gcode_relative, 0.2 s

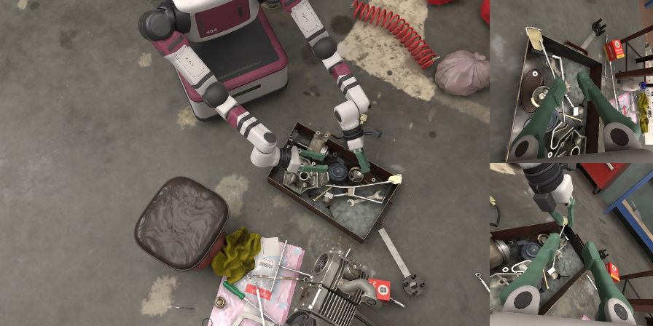R 601 128 229, 38 86 -35, 89 -25 38, 40. L 651 275 154, 76 4 -65, 61 -41 68, 21. Camera 1215 -266 2072, -36 8 -93, 38 92 -7

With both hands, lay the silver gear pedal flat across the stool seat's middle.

T1 G91 G1 X0.0 Y0.0 Z-19.4
T2 G91 G1 X0.1 Y-0.1 Z-19.4
